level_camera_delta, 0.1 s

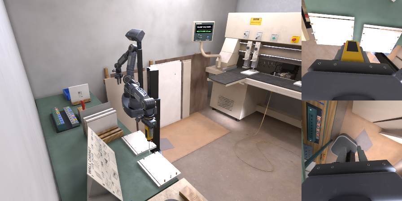R -398 789 2162, 0 100 0, 47 0 88, 34. L -18 729 1010, -1 100 0, -57 0 82, 42. Base. Camera 946, 0 43 90, 100 1 0

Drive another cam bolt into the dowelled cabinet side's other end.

R500500500500500500500 L500508500500500500490 B500500500
